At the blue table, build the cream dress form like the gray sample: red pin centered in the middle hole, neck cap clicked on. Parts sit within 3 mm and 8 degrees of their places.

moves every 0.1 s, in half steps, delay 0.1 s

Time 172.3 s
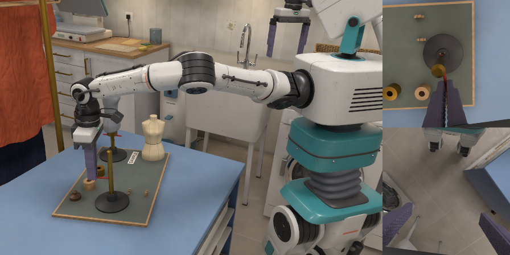C525 R600570571500600500405500469128e673517565 L438642455499600500499500400004e508553437

L529500499
L524500501
L516500499
L508500500
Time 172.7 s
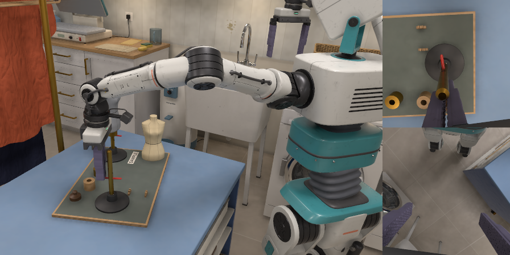C525 R600570571500600500405500469128e673517565 L444642455500600500499500400004e512549433

hold
hold
L500500500500500500511
hold
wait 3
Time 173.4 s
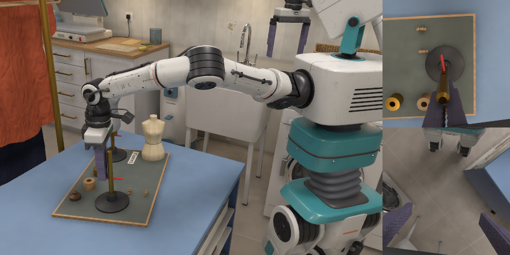C525 R600570571500600500405500469128e673517565 L445642455500600500499500400007e512549433

hold
L498498500
L490484500
L481470504500498500540
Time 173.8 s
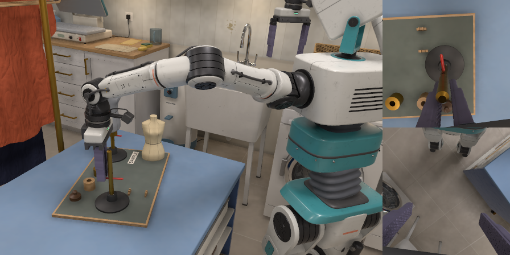C525 R600570571500600500405500469128e673517565 L444641455500600500499500400015e512549433

L479464522500490500540
L483470548500482500522
L481500576498472500500
L475532595498464500500
